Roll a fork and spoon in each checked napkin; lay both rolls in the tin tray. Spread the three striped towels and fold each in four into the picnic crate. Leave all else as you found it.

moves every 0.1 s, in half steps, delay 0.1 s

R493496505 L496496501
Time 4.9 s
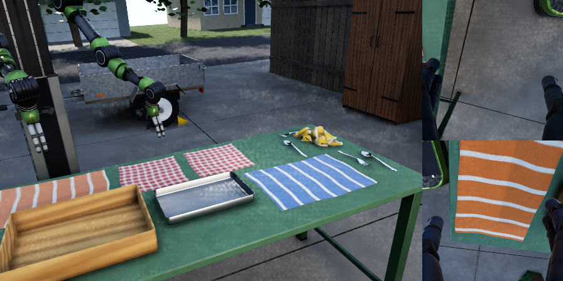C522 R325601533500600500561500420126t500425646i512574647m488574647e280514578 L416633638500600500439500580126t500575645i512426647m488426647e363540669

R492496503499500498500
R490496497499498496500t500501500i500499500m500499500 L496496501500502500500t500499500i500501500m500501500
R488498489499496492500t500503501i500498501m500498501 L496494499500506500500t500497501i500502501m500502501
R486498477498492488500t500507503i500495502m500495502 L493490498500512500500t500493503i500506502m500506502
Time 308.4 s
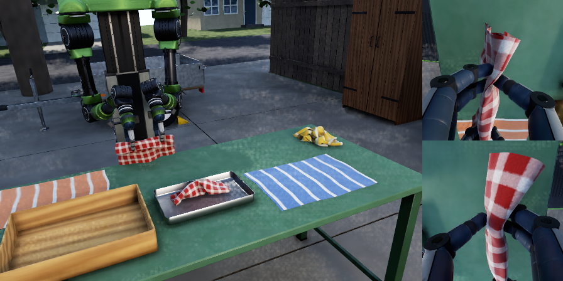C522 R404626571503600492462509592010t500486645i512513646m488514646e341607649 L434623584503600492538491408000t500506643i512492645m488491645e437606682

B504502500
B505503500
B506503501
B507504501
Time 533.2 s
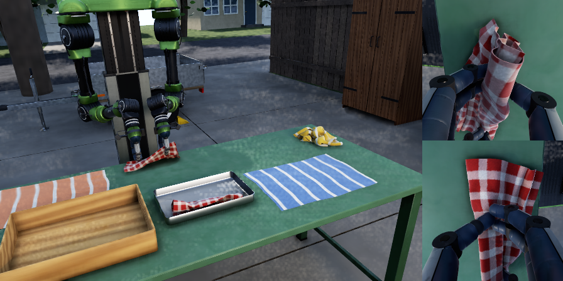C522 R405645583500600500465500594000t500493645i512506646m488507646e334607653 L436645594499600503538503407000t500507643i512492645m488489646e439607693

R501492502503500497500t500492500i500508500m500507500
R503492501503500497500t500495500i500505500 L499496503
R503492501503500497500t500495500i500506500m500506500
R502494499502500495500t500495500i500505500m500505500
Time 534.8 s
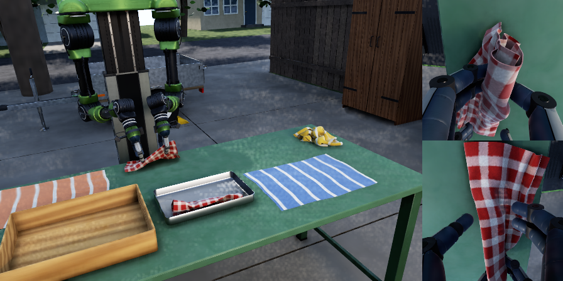C522 R409643583514599508465498594050t500466646i512533647m488533647e334607653 L436643594499600503538503407000t500507643i512492644m488489646e439607693

R505510502499500498500 L498496501
R504516505 L499496503
R504520505
R503522503
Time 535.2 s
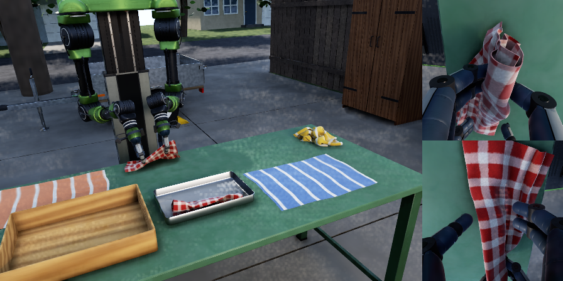C522 R410645583515599508465498594052t500465646i512533647m488534646e334607653 L436643594499600503538503407000t500507643i512492644m488489646e439607692

R503522503
R501520502
R501518504
R501516502
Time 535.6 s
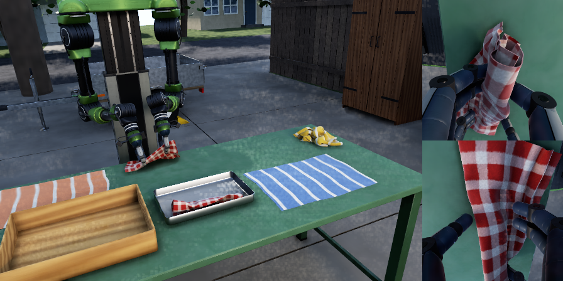C522 R410649583515598508465498594052t500465646i512534647m488534646e333607654 L436643594499600503538503407000t500507643i512492644m488489646e439607692

R501514502
R501512502
R501512502
R501510502
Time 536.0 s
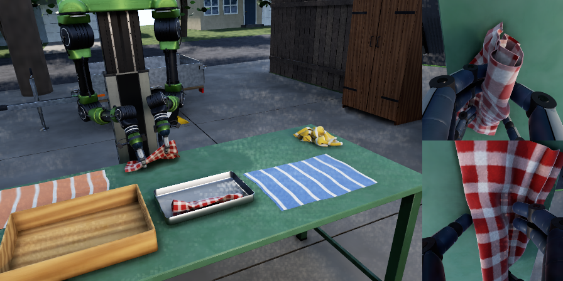C522 R410651583515599508465498594052t500465646i512534647m488534646e333607654 L436643594499600503538503407000t500507643i512492644m488489646e439607692

R499510503
R499506503
hold
hold
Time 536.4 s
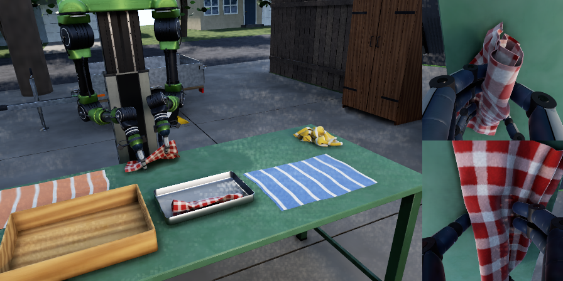C522 R410653583515599508465498594052t500465646i512534647m488534646e333607654 L436643594499600503538503407000t500507643i512492644m488489646e439607692

Rt500502500i500498500m500498500
Rt500503500
Rt500501500i500499500m500499500
R500500500t500502500i500499500m500499500
Rt500505499i500496500m500496500
Rt500501500i500499500m500499500
Rt500504499i500497499m500497499
R501498502t500502500i500497500m500496500
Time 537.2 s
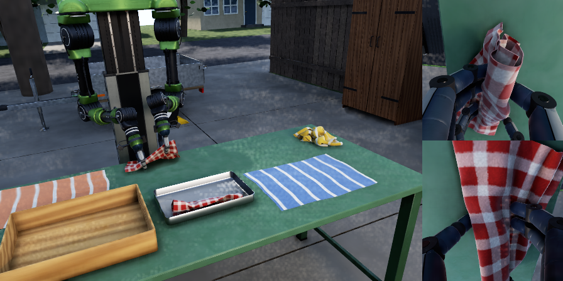C522 R410653583515598508465498594044t500469645i512530647m488530647e333607654 L436643594499600503538503407000t500507643i512492644m488489646e439607692

Rt500503500m500498500
Rt500500501i500500501m500500501
Rt500502500i500499500m500499500
Rt500501500m500499500
R500498500t500502500i500498500
Rt500505499i500496499m500496499
Rt500501500i500499500m500499500
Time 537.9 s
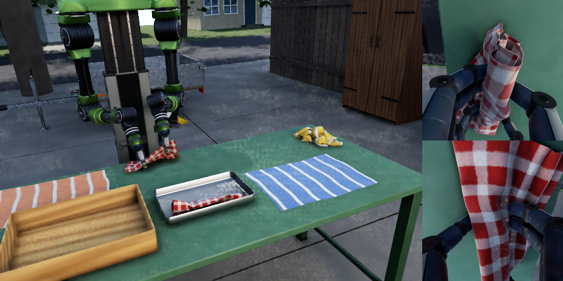C522 R411653583515598508465498594038t500473645i512528647m488528647e333607654 L436643594499600503538503407000t500507643i512492644m488490646e439607692

Rt500504499i500497499m500497499
Rt500506498i500495499m500495499
Rt500509498i500493499m500493499
Ri500493499m500494499
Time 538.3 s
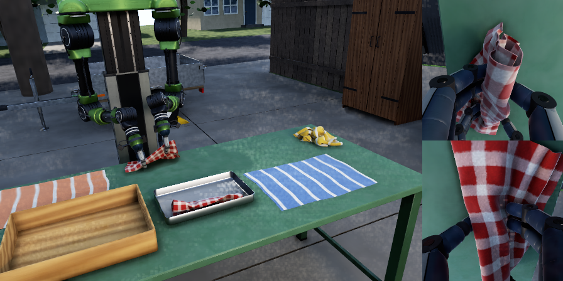C522 R411653583515598508465498594030t500477644i512524646m488524646e333607654 L436643594499600503538503407000t500507643i512492644m488490646e439607692

Rt500506499i500494499m500494499 Lt500497499
Rt500505499i500495499m500495499
Ri500495499m500495499 Lm500505498
Rt500506498i500495499m500494499
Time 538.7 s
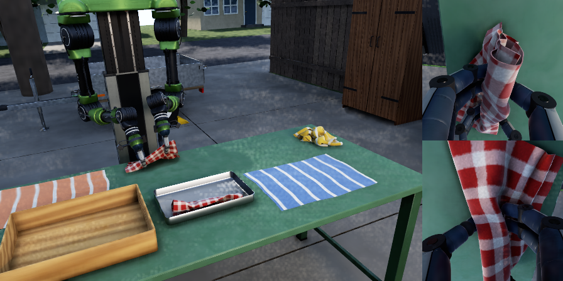C522 R411653583515599508465498594020t500482644i512520645m488520645e333607654 L436643594499600503538503407000t500507643i512492645m488490646e439607692

hold
Ri500495499
hold
Ri500495499
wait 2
Rt500504499i500496499m500495499
hold
Ri500497499m500496499
